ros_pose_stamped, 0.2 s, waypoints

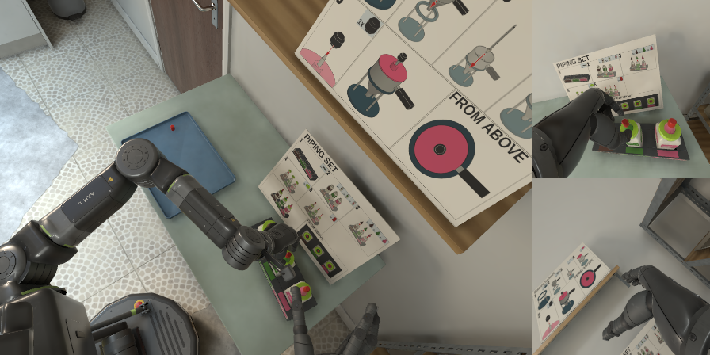R 530 -122 553, 63 77 11, 73 -63 26, 96, tips 15 -12 123, 21 106 124, 4 106 125, -13 107 122, -28 104 102. L 595 10 223, 14 -32 -94, -92 -40 0, 17, tips 15 -24 124, 15 -69 126, 7 -44 72, -10 -41 64, -22 -40 58. Base. Camera 359 -83 1067, 30 34 -89, 88 -45 13
right_pose: {position: {x: 0.5304, y: -0.1224, z: 0.5527}, orientation: {x: -0.559, y: -0.362, z: -0.710, w: 0.229}}
right_gripper: {position: 0.0960}
right_thumb: {thumb_x: 0.0149, thumb_y: -0.0120, thumb_z: 0.1231}
right_index: {index_x: 0.0211, index_y: 0.1057, index_z: 0.1242}
right_middle: {middle_x: 0.0039, middle_y: 0.1063, middle_z: 0.1253}
right_ring: {ring_x: -0.0125, ring_y: 0.1067, ring_z: 0.1216}
right_little: {little_x: -0.0281, little_y: 0.1044, little_z: 0.1022}
left_pose: {position: {x: 0.5947, y: 0.0097, z: 0.2233}, orientation: {x: 0.823, y: -0.539, z: 0.151, w: 0.098}}
left_gripper: {position: 0.0172}
left_thumb: {thumb_x: 0.0153, thumb_y: -0.0242, thumb_z: 0.1245}
left_index: {index_x: 0.0151, index_y: -0.0692, index_z: 0.1256}
left_middle: {middle_x: 0.0067, middle_y: -0.0436, middle_z: 0.0725}
left_ring: {ring_x: -0.0099, ring_y: -0.0405, ring_z: 0.0642}
left_little: {little_x: -0.0219, little_y: -0.0396, little_z: 0.0580}
base: {forward: 0.0000, left: 0.0000, turn_left: 0.000}

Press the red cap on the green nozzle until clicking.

right_pose: {position: {x: 0.5304, y: -0.1223, z: 0.5530}, orientation: {x: -0.559, y: -0.362, z: -0.710, w: 0.229}}
left_pose: {position: {x: 0.5848, y: 0.0031, z: 0.2196}, orientation: {x: 0.830, y: -0.544, z: 0.101, w: 0.068}}
left_gripper: {position: 0.0171}
left_thumb: {thumb_x: 0.0155, thumb_y: -0.0241, thumb_z: 0.1245}
left_index: {index_x: 0.0150, index_y: -0.0690, index_z: 0.1255}
left_middle: {middle_x: 0.0057, middle_y: -0.0435, middle_z: 0.0737}
left_ring: {ring_x: -0.0100, ring_y: -0.0402, ring_z: 0.0657}
left_little: {little_x: -0.0216, little_y: -0.0395, little_z: 0.0582}
base: {forward: 0.0000, left: -0.0001, turn_left: 0.000}
